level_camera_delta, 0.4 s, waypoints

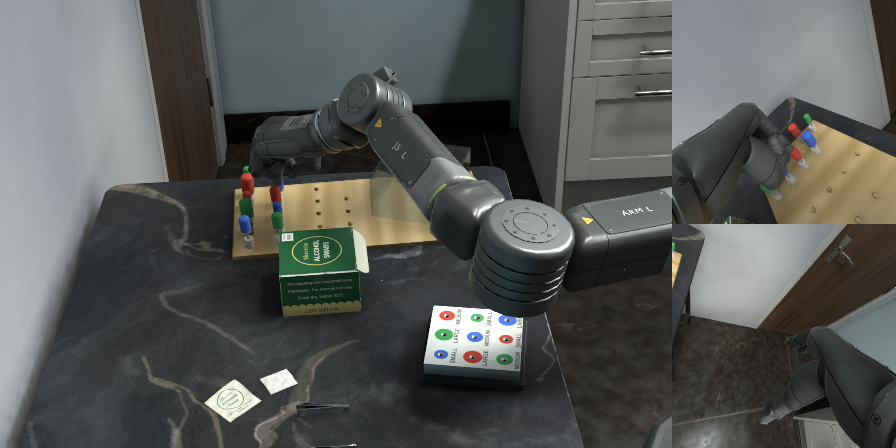R 252 559 1540, 0 100 0, -88 0 47, 96, tips 15 -12 123, 21 106 124, 4 106 125, -13 107 122, -28 104 102. L -121 724 1234, -27 94 21, 88 33 -34, 0, tips 21 -44 80, 18 -46 124, 6 -44 75, -10 -40 66, -22 -39 60. Camera 796, -3 55 84, 100 5 0

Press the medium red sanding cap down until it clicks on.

R501500500 L501523499t500499500i500498500m500500500r500501501l500500501
